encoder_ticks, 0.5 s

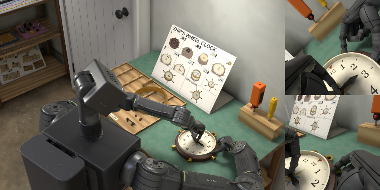R joints 64 54 -85 83 121 -27 0, 576 -188 833, -13 66 -74, 98 20 1, 39, tips 16 5 104, 14 76 106, 5 37 61, -8 34 54, -17 33 49. L joints 72 5 -89 79 38 -69 68, 558 -103 843, 1 0 -100, -97 25 -1, 0, tips 12 -33 103, 14 -43 104, 5 -38 53, -9 -35 47, -18 -35 43. Torso joints 679. Base. Camera -530 -652 2054, 61 48 -63, 61 -79 -1
2773,2668,1080,2988,3429,1740,2052,39,16,5,104,14,76,106,5,37,61,-8,34,54,-17,33,49,2869,2105,1037,2952,2485,1260,2819,0,12,-33,103,14,-43,104,5,-38,53,-9,-35,47,-18,-35,43,679,0,0,2048

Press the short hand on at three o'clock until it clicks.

2773,2664,1075,2986,3426,1740,2054,40,13,4,104,13,77,106,5,37,61,-8,34,55,-17,33,49,2880,2113,1047,2978,2497,1236,2820,1,12,-31,103,14,-45,104,5,-38,53,-9,-35,47,-18,-35,43,679,0,0,2048
